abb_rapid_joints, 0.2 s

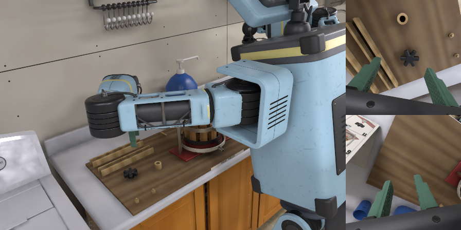R joints 131 56 -117 98 -75 85 -4, 469 -349 264, 0 1 -100, -66 75 1, 37. L joints 104 62 -97 106 -91 84 -84, 449 342 169, 1 0 -100, -79 62 -1, 75. Torso joints 498. Base. Camera -395 777 679, 73 -54 -42, -62 -78 -8
T_ROB_R: MoveAbsJ [130.7,56.4,-117.1,98.3,-74.9,85.0,-4.0], vmax, fine, tool0;
T_ROB_R: g_MoveTo 36.5;
T_ROB_L: MoveAbsJ [104.2,61.9,-97.3,105.6,-91.1,83.8,-84.3], vmax, fine, tool0;
T_ROB_L: g_MoveTo 75.3;
Set_torso [498.0];
Set_base [0.0,0.0,0.0];

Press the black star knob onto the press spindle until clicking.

T_ROB_R: MoveAbsJ [130.4,56.3,-117.2,98.1,-74.9,84.9,-4.1], vmax, fine, tool0;
T_ROB_L: MoveAbsJ [99.4,64.4,-98.9,102.4,-94.1,78.6,-82.1], vmax, fine, tool0;
Set_torso [499.1];
Set_base [-0.1,0.0,0.0];
